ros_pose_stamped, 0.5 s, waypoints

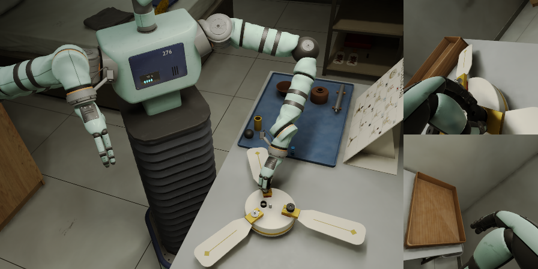R 471 -240 1336, 0 0 -100, 100 0 0, 81, tips 13 -10 103, 18 89 104, 3 90 105. L 419 221 902, 0 0 -100, -59 81 0, 25, tips 12 -21 104, 18 -60 105, 3 -56 106. Base. Camera 1167 -215 1938, -71 21 -67, 37 92 -10
right_pose: {position: {x: 0.4710, y: -0.2397, z: 1.3361}, orientation: {x: 0.707, y: 0.707, z: 0.000, w: 0.000}}
right_gripper: {position: 0.0806}
right_thumb: {thumb_x: 0.0126, thumb_y: -0.0103, thumb_z: 0.1033}
right_index: {index_x: 0.0178, index_y: 0.0890, index_z: 0.1043}
right_middle: {middle_x: 0.0034, middle_y: 0.0896, middle_z: 0.1053}
left_pose: {position: {x: 0.4191, y: 0.2207, z: 0.9018}, orientation: {x: -0.309, y: 0.951, z: 0.000, w: 0.001}}
left_gripper: {position: 0.0248}
left_thumb: {thumb_x: 0.0124, thumb_y: -0.0207, thumb_z: 0.1044}
left_index: {index_x: 0.0175, index_y: -0.0603, index_z: 0.1052}
left_middle: {middle_x: 0.0034, middle_y: -0.0559, middle_z: 0.1057}
base: {forward: 0.0000, left: 0.0000, turn_left: 0.000}

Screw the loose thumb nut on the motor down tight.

right_pose: {position: {x: 0.4708, y: -0.2397, z: 1.3363}, orientation: {x: 0.707, y: 0.707, z: 0.001, w: 0.001}}
left_pose: {position: {x: 0.4192, y: 0.2213, z: 0.8998}, orientation: {x: 0.077, y: 0.997, z: 0.005, w: 0.000}}
left_gripper: {position: 0.0044}
left_thumb: {thumb_x: 0.0136, thumb_y: -0.0369, thumb_z: 0.0998}
left_index: {index_x: 0.0172, index_y: -0.0465, index_z: 0.1021}
left_middle: {middle_x: 0.0036, middle_y: -0.0499, middle_z: 0.1031}
